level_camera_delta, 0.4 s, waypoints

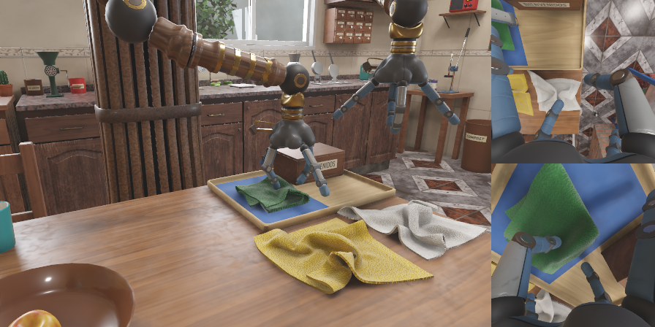R 126 343 911, 0 100 0, 87 0 49, 63, tips 0 -45 179, 146 0 157, 0 38 179, -146 0 157. L 395 176 900, 0 100 1, 26 -1 97, 65, tips 0 43 179, 147 0 157, 0 -42 179, -145 0 158. Base. Camera 389, 0 30 95, 100 0 0

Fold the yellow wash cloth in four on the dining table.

R502469496500500500496t500504500i500500500m500502500r500500501 L500500500t500500500i500500500m500501500r499500499 B500500500
